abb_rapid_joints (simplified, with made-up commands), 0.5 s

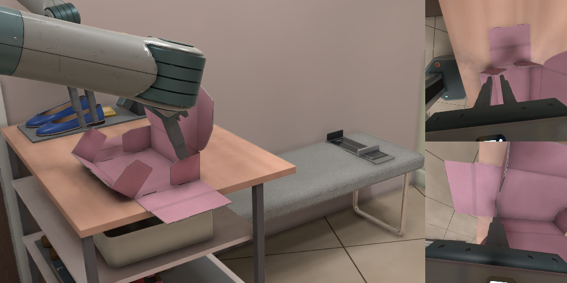R joints 72 16 -93 98 55 -76 80, 623 32 830, 31 13 -94, -12 99 9, 0. L joints 92 58 -114 131 70 -67 -6, 467 275 869, 11 -6 -99, 99 13 10, 23. Torso joints 730. Base. Camera 178 -1142 1331, 38 85 -36, 90 -42 -5
T_ROB_R: MoveAbsJ [72.4,16.5,-93.0,98.3,54.6,-75.6,80.1], v10, fine, tool0;
T_ROB_R: g_MoveTo 0.0;
T_ROB_L: MoveAbsJ [91.6,58.2,-114.3,130.7,69.7,-67.2,-6.0], v10, fine, tool0;
T_ROB_L: g_MoveTo 22.7;
Set_torso [729.6];
Set_base [0.0,0.0,0.0];

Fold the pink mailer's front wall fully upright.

T_ROB_R: MoveAbsJ [72.3,16.4,-93.1,98.0,54.6,-75.4,80.0], v10, fine, tool0;
T_ROB_L: MoveAbsJ [90.7,58.3,-115.1,130.5,68.3,-67.6,-5.9], v30, fine, tool0;
Set_base [-0.1,-0.1,0.0];
